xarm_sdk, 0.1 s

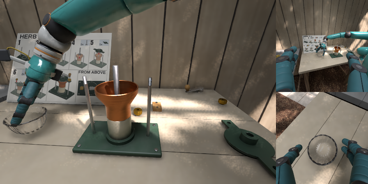R 582 111 69, -6 55 -83, 99 10 0, 106, tips 0 -62 145, 12 61 147, -12 61 147. L 247 440 376, 68 -72 -10, -73 -69 0, 126, tips 0 75 145, 12 -74 147, -12 -74 147. Base. Head -26 23. Camera 191 -41 234, 83 -41 -39, -44 -90 0
right.set_servo_cartesian([582.4, 111.1, 68.8, -179.9, -33.7, 95.9])
right.set_gripper_position(716)
right.move_thumb(0.0, -62.4, 145.4)
right.move_index(11.5, 60.8, 146.8)
right.move_middle(-11.5, 60.9, 146.6)
left.set_servo_cartesian([247.3, 439.6, 375.9, -177.5, -84.0, -49.2])
left.set_gripper_position(850)
left.move_thumb(0.0, 75.1, 145.4)
left.move_index(11.5, -74.1, 146.5)
left.move_middle(-11.5, -74.1, 146.5)
base.move(0.0, 0.0, 0.0)
head.move(-26.2, 22.8)

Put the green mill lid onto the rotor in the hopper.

right.set_servo_cartesian([582.3, 111.3, 75.7, -179.8, -33.7, 95.9])
right.set_gripper_position(719)
right.move_index(11.5, 60.6, 146.6)
right.move_middle(-11.5, 61.0, 146.4)
left.set_servo_cartesian([247.4, 439.6, 375.7, -177.7, -84.0, -49.0])
base.move(0.1, 0.0, 0.0)
head.move(-26.1, 22.8)
